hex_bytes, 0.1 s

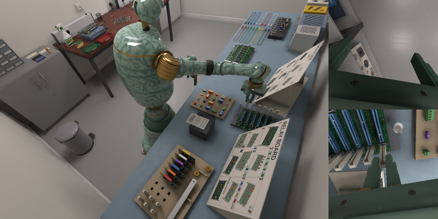R 378 760 636, 0 100 0, -84 0 55, 11. L 96 991 1122, 0 100 0, -43 0 90, 110. Base. Camera 1697, -12 77 63, 99 15 0

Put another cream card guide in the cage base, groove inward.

7FD80081A800800800F1D800800800800800800000800800800
